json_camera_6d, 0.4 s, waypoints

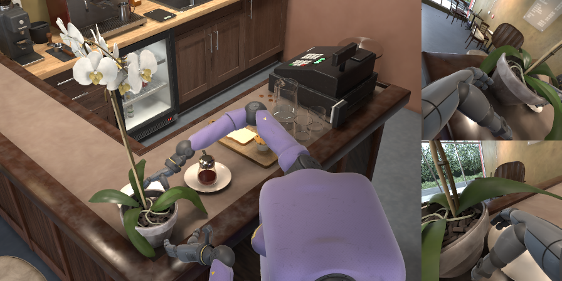R -194 204 1702, -3 99 -16, -99 -1 11, 83, tips 17 -11 104, 26 92 107, 7 92 107. L -89 311 1539, -15 -28 95, 91 -41 3, 83, tips 17 11 104, 26 -92 107, 7 -92 107. Camera 1237, -2 -81 -59
{"right": {"position": [-0.194, 0.204, 1.702], "rotation": [-0.103, -0.162, -0.981, -0.994, -0.008, 0.106], "gripper": 0.083, "thumb": [0.017, -0.011, 0.104], "index": [0.026, 0.092, 0.107], "middle": [0.007, 0.092, 0.107]}, "left": {"position": [-0.089, 0.311, 1.539], "rotation": [-0.379, -0.869, -0.317, 0.913, -0.407, 0.026], "gripper": 0.083, "thumb": [0.017, 0.011, 0.104], "index": [0.026, -0.092, 0.107], "middle": [0.007, -0.092, 0.107]}}

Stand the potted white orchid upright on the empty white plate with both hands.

{"right": {"position": [-0.209, 0.217, 1.689], "rotation": [-0.059, -0.187, -0.981, -0.998, 0.034, 0.054], "gripper": 0.083, "thumb": [0.017, -0.011, 0.104], "index": [0.026, 0.091, 0.107], "middle": [0.007, 0.092, 0.107]}, "left": {"position": [-0.107, 0.305, 1.550], "rotation": [-0.379, -0.869, -0.317, 0.913, -0.407, 0.026], "gripper": 0.083, "thumb": [0.017, 0.011, 0.104], "index": [0.026, -0.092, 0.106], "middle": [0.007, -0.092, 0.107]}}
